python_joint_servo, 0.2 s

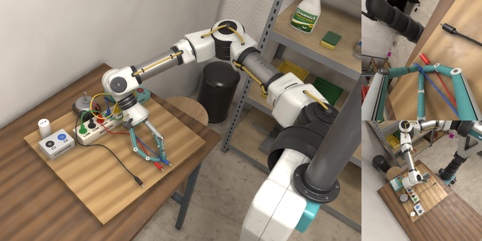R joints 95 30 -107 93 130 -95 60, 410 -111 852, -71 3 -71, 71 -2 -71, 11, tips 0 -14 199, 10 4 198, -10 4 198. Torso joints 318. Camera 64 488 1807, 30 -60 -74, -81 -57 13
arm.servo_j([1.651, 0.529, -1.872, 1.624, 2.264, -1.655, 1.051])
arm.gripper.move(0.011)
arm.move_thumb(0.000, -0.014, 0.199)
arm.move_index(0.010, 0.004, 0.198)
arm.move_middle(-0.010, 0.004, 0.198)
torso.move(0.318)

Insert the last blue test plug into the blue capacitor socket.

arm.servo_j([1.647, 0.529, -1.876, 1.625, 2.260, -1.652, 1.051])
arm.gripper.move(0.018)
arm.move_thumb(0.000, -0.019, 0.199)
arm.move_index(0.007, 0.005, 0.197)
arm.move_middle(-0.007, 0.005, 0.197)
